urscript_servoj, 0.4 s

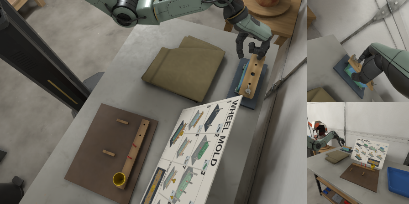R joints 40 42 67 -21 -66 4, 626 -559 92, -14 -31 -94, 67 -73 14, 26, tips 19 26 148, 19 91 150, 8 52 90, -13 48 79. Torso joints 588. Base. Camera 120 -783 714, 13 39 -91, 85 -52 -10
servoj([0.7057, 0.7246, 1.1750, -0.3742, -1.1433, 0.0626])
rq_move(197)
set_thumb([0.019, 0.026, 0.148])
set_index([0.019, 0.091, 0.150])
set_middle([0.008, 0.052, 0.090])
set_ring([-0.013, 0.048, 0.079])
set_torso([0.588])
set_base([0.000, 0.000, 0.0000])

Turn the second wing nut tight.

servoj([0.7003, 0.7170, 1.1918, -0.3783, -1.1576, 0.0638])
rq_move(205)
set_index([0.019, 0.083, 0.149])
set_middle([0.007, 0.052, 0.089])
set_ring([-0.013, 0.048, 0.080])
set_base([0.000, 0.000, 0.0005])
